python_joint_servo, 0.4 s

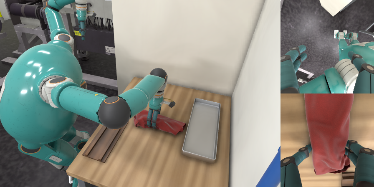R joints 119 88 -89 114 -77 81 -3, 467 -284 898, 0 0 -100, -60 -80 0, 73, tips 0 -47 145, 12 43 146, -12 43 146. L joints 103 128 -27 133 -30 113 -39, 197 327 1101, -10 -1 -99, -1 -100 1, 106, tips 0 62 145, 12 -61 146, -12 -61 146. Torso joints 385. Base. Camera 209 -950 1583, 21 77 -60, 97 -26 1
right.servo_j([2.081, 1.533, -1.562, 1.994, -1.346, 1.415, -0.046])
right.gripper.move(0.073)
right.move_thumb(0.000, -0.047, 0.145)
right.move_index(0.012, 0.043, 0.146)
right.move_middle(-0.012, 0.043, 0.146)
left.servo_j([1.797, 2.241, -0.478, 2.329, -0.524, 1.964, -0.680])
left.gripper.move(0.106)
left.move_thumb(0.000, 0.062, 0.145)
left.move_index(0.012, -0.061, 0.146)
left.move_middle(-0.012, -0.061, 0.146)
torso.move(0.385)
base.move(0.000, 0.000, 0.000)

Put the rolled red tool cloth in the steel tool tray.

right.servo_j([2.082, 1.531, -1.561, 1.990, -1.345, 1.419, -0.048])
right.gripper.move(0.054)
right.move_thumb(0.000, -0.019, 0.141)
right.move_index(0.012, 0.020, 0.143)
right.move_middle(-0.012, 0.020, 0.143)
left.servo_j([1.795, 2.237, -0.477, 2.328, -0.525, 1.964, -0.678])
left.gripper.move(0.107)
left.move_thumb(0.000, 0.063, 0.145)
left.move_index(0.012, -0.061, 0.147)
